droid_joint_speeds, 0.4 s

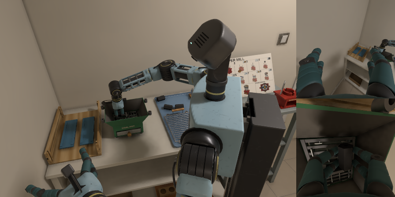R joints 82 37 -98 68 -108 77 -85, 604 -304 121, 15 -24 -96, 49 -82 28, 29, tips 19 -22 131, 19 23 131, -19 23 131, -19 -22 131. L joints -1 41 69 132 -80 89 -98, 368 394 490, 88 -43 -21, -43 -90 7, 112, tips 19 66 131, 19 -66 131, -19 -66 131, -19 66 131. Torso joints 804. Base. Camera 52 622 897, 30 -79 -54, -95 -32 -6

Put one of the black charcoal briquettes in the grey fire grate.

[-0.03, -0.02, -0.01, -0.03, -0.01, -0.03, 0.00, 0.88, 0.000, 0.000, 0.000, 0.000, 0.000, 0.000, 0.000, 0.000, 0.000, 0.000, 0.000, 0.000, 0.00, 0.00, -0.01, 0.00, 0.00, 0.00, 0.00, 0.00, 0.000, 0.000, 0.000, 0.000, 0.000, 0.000, 0.000, 0.000, 0.000, 0.000, 0.000, 0.000, 0.000, 0.000, 0.000, 0.000]
